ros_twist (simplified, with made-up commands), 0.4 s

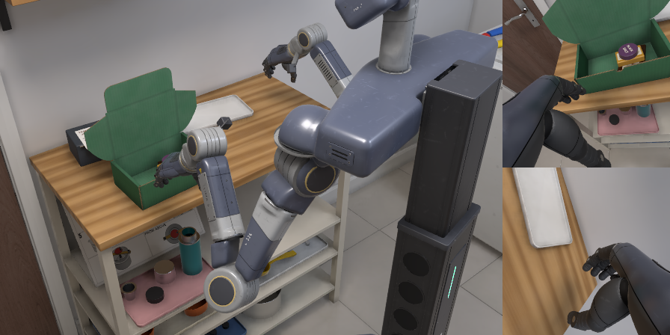R 612 -381 137, 17 -39 -90, 96 27 6, 64, tips 14 7 124, 21 86 125, 4 87 125, -12 86 121, -28 89 109. L 429 222 136, 6 -22 -97, -99 -15 -3, 96, tips 15 12 123, 21 -106 124, 4 -106 125, -13 -107 122, -28 -104 102. Base. Camera -449 970 994, 54 -61 -58, -76 -65 -2

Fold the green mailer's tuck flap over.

right_twist: {linear: {x: 0.000, y: 0.000, z: 0.000}, angular: {x: 0.00, y: 0.00, z: 0.00}}
right_gripper: {position: 0.064}
right_thumb: {thumb_x: 0.000, thumb_y: 0.000, thumb_z: 0.000}
right_index: {index_x: 0.000, index_y: 0.000, index_z: 0.000}
right_middle: {middle_x: 0.000, middle_y: 0.000, middle_z: 0.000}
right_ring: {ring_x: 0.000, ring_y: 0.000, ring_z: 0.000}
right_little: {little_x: 0.000, little_y: 0.000, little_z: 0.000}
left_twist: {linear: {x: 0.000, y: 0.000, z: 0.000}, angular: {x: 0.00, y: 0.00, z: 0.00}}
left_gripper: {position: 0.096}
left_thumb: {thumb_x: 0.000, thumb_y: 0.000, thumb_z: 0.000}
left_index: {index_x: 0.000, index_y: 0.000, index_z: 0.000}
left_middle: {middle_x: 0.000, middle_y: 0.000, middle_z: 0.000}
left_ring: {ring_x: 0.000, ring_y: 0.000, ring_z: 0.000}
left_little: {little_x: 0.000, little_y: 0.000, little_z: 0.000}
cmd_vel: {linear: {x: 0.089, y: 0.114}, angular: {z: -0.360}}
